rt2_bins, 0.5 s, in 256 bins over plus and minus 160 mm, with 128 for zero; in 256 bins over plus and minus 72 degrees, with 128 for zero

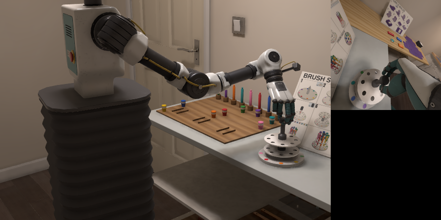R 575 -323 154, -1 0 -100, -21 -98 0, 28, tips 14 24 125, 25 67 125, 6 68 125, -10 43 56, -22 42 51. Base. Camera -415 -1450 691, 40 86 -32, 90 -43 -3

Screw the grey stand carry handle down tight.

0 128 128 128 129 128 229 163 129 128 128 127 129 128 129 128 128 128 127 134 128 126 133 128 128 128
